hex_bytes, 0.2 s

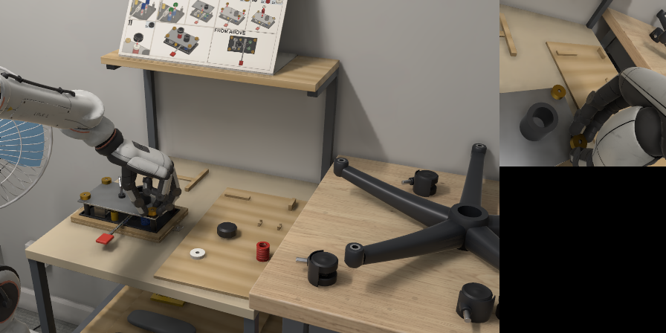R -228 709 1236, 0 100 0, 94 0 33, 13, tips 16 50 176, 34 83 177, 9 86 177, -14 58 81, -31 59 73. Base. Camera 785, 0 44 90, 100 -1 0

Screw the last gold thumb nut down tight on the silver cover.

80980280180380197CFFB80C8027FA800800800800800800800800800800800800800800800
